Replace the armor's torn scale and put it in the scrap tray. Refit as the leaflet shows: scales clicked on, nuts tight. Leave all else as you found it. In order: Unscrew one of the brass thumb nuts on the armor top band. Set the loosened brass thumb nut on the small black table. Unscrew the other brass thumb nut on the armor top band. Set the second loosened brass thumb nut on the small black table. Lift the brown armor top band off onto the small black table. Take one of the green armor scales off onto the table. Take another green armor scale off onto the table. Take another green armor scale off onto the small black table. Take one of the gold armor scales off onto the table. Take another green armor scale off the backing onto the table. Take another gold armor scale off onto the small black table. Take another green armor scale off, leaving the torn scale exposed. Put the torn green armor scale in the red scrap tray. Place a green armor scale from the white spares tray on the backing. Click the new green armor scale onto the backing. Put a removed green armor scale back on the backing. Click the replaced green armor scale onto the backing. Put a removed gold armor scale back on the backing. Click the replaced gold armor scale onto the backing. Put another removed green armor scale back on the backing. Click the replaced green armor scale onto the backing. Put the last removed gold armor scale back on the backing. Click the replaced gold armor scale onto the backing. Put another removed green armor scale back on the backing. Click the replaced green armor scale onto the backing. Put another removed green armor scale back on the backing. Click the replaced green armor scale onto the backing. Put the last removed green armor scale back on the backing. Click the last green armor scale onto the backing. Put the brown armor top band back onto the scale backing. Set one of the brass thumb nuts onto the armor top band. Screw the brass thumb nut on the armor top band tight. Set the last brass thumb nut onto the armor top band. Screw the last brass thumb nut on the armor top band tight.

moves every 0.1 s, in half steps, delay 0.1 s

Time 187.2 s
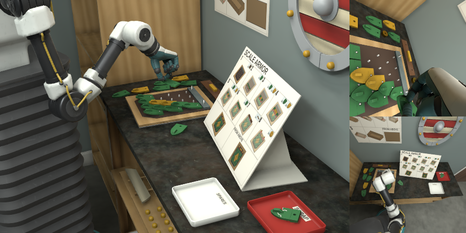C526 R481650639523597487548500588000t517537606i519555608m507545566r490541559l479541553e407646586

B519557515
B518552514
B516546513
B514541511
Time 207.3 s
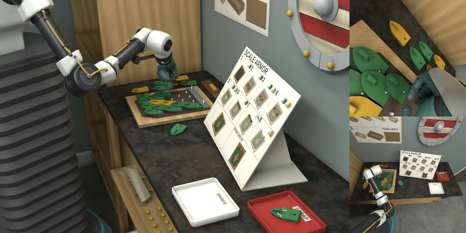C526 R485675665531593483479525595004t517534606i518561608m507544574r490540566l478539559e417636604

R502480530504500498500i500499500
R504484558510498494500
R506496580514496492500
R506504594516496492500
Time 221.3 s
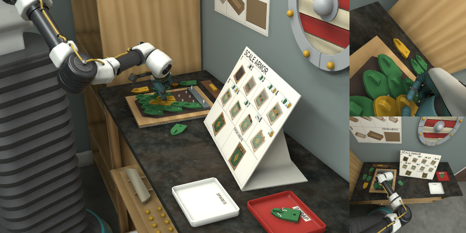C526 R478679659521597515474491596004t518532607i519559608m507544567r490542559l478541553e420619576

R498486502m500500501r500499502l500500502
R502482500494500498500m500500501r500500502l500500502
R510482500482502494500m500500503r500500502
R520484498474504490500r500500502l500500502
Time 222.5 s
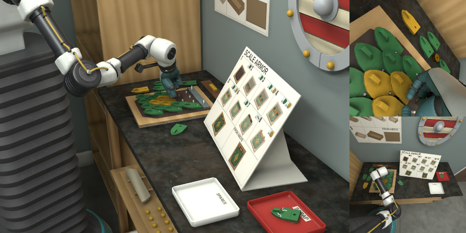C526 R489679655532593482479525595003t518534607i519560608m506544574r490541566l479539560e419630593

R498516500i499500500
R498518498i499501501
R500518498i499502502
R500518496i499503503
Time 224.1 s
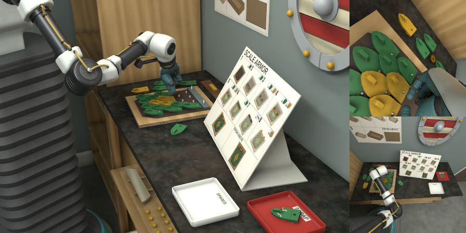C526 R489675655532593482479525595003t518534607i519560608m506544574r490540566l479539560e421628591

R482482558510498494500
R476492580514496492500
R472500594516496492500
R470508598518496492500
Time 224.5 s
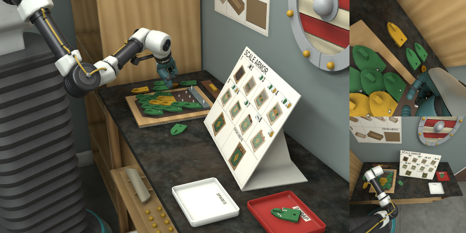C526 R485672667535593490478518596003t518534607i519560608m506544574r490540566l479539560e417633598

R470512600518496490500
R470512596518496490500
R470510598520496490500
R470512596518496492500
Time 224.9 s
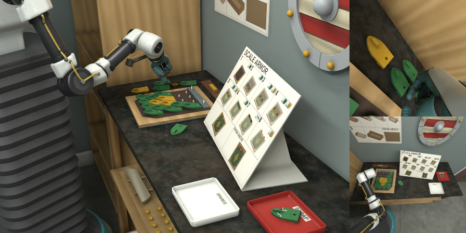C526 R479675690542591505476506597003t518534607i519560608m506544574r490540566l479539560e405643619

R472514594518496492500
R472516590518496492500
R478518570514498494500
R484516548510498496500
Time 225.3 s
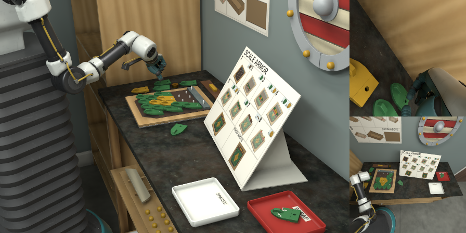C526 R474679709546587516474496596003t518534607i519560608m506544574r490540566l479539560e397645633

R490510526
R494502510502500498500
hold
hold
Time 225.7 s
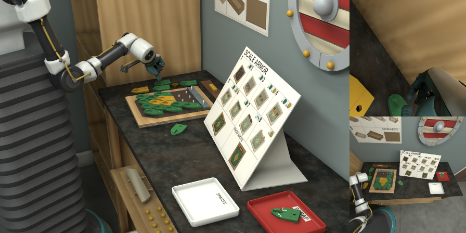C526 R473680712547586518473494596003t518534607i519560608m506544574r490540566l479539560e396645635

hold
hold
hold
R498498498
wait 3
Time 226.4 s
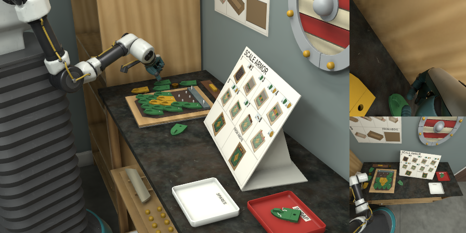C526 R473681712547586518474494596003t518534607i519560608m506544574r490540566l479539560e395645635

R498506500
R498514500
R496520500
R498516500
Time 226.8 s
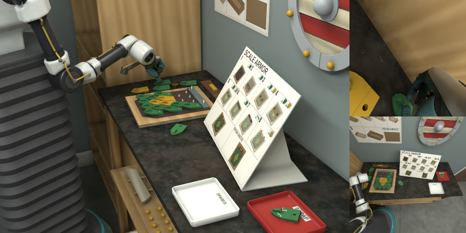C526 R473683711547586518474494596003t518534607i519560608m506544574r490540566l479539560e395645635

R498512500
R498506500
hold
hold
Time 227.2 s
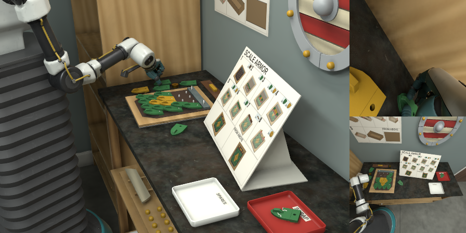C526 R473685711547586518473494596003t518534606i519560608m506544574r490540566l479539560e395645635

Rt500503500i500495500
hold
R498500502i500495500
R498500500500502500500t500502500i500501500
Rt500499499i500498499
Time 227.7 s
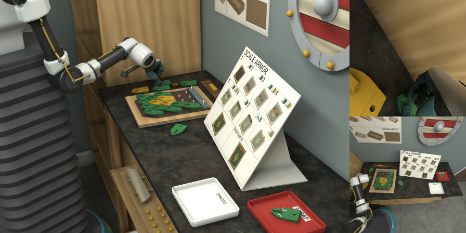C526 R473685712547586518474494596000t517536606i518557608m506544574r490540566l479539560e395645635

R498500500500500500500t501501498i501496497m500500498r500500498l500501498
Rt501503497i501493496m500500497r500500497l501500497
Ri501494497
Ri501496499m500500497r500500497l501500497
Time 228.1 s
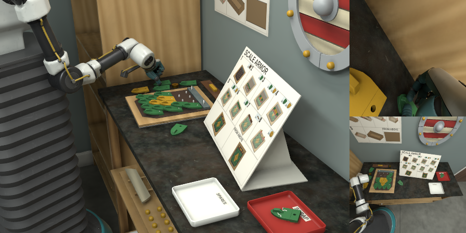C526 R473685711547586518474494596000t518536605i519556607m506544572r490540565l479539558e395645635

Rt501505499i501495499m500500497r500500497
Rm500500497l500500498
Rt500506498m500500497r500500497l500500498
R500496502i500495498m500500497l500500498
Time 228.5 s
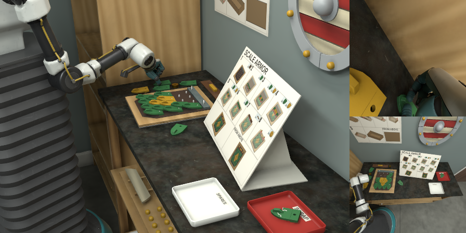C526 R473685711547586518474494596000t518536606i519555607m506544568r490540561l479539555e395645635

R500494502
R500490502i501494497m500500497r500501497l500501498
R498484500t501504498i501496498
R498476500t501502499i501498499m500501499r499501499l500501499
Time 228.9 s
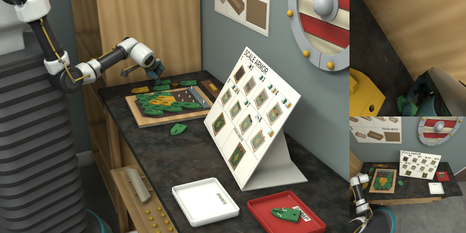C526 R473684712547586518474494596000t517537606i519555608m506544565r491541558l479540553e395645635

R498468500i500498499m500501501r499501500
R498464502m500500502r499501501l500500501
R498464502t500503499r500501501
R498470500
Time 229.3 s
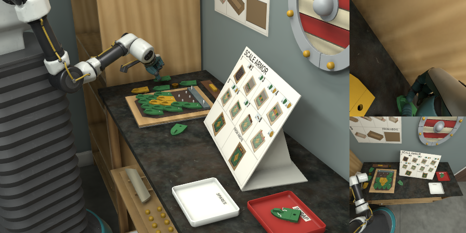C526 R473679711547586518474494596000t518536606i519555608m506544565r490541558l479541552e395645635

R498480500
hold
hold
hold
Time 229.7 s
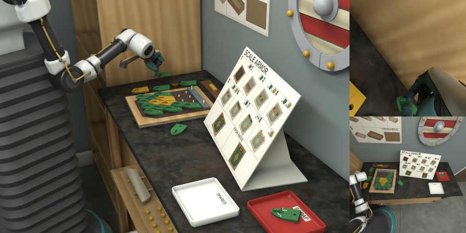C526 R473675711547586518474494596000t518537606i519555608m506544566r490542558l478540553e396645635

R504488480500500502500
R512480458498500506500
R520478430498498510500m500500501r500500501l501500501
R524482416498498514500
